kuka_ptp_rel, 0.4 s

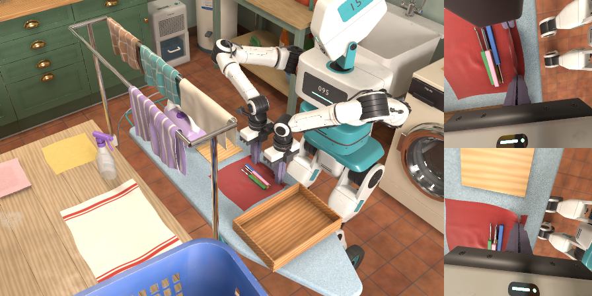R joints 108 28 -106 109 -78 77 170, 402 -84 893, 0 0 -100, -100 4 0, 2. L joints 126 12 -129 103 -56 58 153, 414 54 893, 0 0 -100, -100 10 0, 2. Torso joints 306. Base. Camera 1356 843 2102, -49 -58 -66, -76 65 -1

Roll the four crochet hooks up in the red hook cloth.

R: PTP_REL {A1 0.50, A2 -0.62, A3 1.49, A4 -3.84, A5 3.99, A6 3.01, A7 -3.12}
R: GRIP(2.9)
L: PTP_REL {A1 -0.32, A2 0.16, A3 1.76, A4 -3.66, A5 3.00, A6 4.74, A7 -3.65}
L: GRIP(2.8)
